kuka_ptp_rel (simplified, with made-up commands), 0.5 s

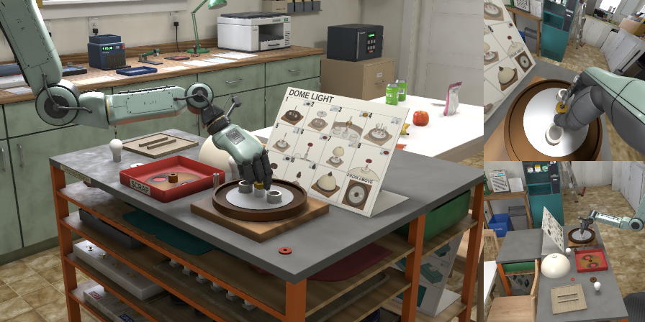R joints 9 10 86 -28 -64 75, 650 -158 90, 32 10 -94, 31 -95 0, 22, tips 20 28 149, 20 85 150, 8 52 89, -13 48 80. Torso joints 836. Base. Camera 148 -1456 606, 32 90 -31, 94 -33 -1

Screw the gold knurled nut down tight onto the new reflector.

PTP_REL {A1 9.59, A2 -0.70, A3 0.90, A4 26.51, A5 8.67, A6 -42.28}
